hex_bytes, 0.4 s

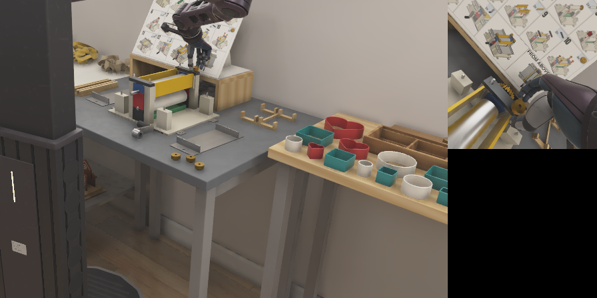R -58 442 1647, 0 100 0, 48 0 88, 36, tips 12 14 104, 20 63 105, 5 63 105, -8 34 53, -18 33 47. Base. Camera 1415, 3 40 91, 100 -8 0

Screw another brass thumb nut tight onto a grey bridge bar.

7FE8017DD8008008008CD8008008008008008008008008008017F98137FF7FE819800800800
